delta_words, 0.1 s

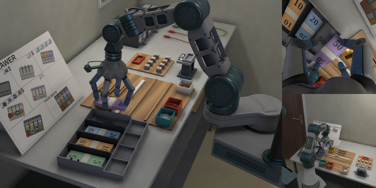R -74 811 1262, -3 100 -8, 30 9 95, 96, tips 0 -58 157, 59 0 157, 0 57 157, -59 0 157. Camera 909, 2 53 85, 100 -4 0

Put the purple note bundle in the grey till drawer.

R left 5 down 10 near 37 ccw 1t500500500i487500498m500500500r514500498
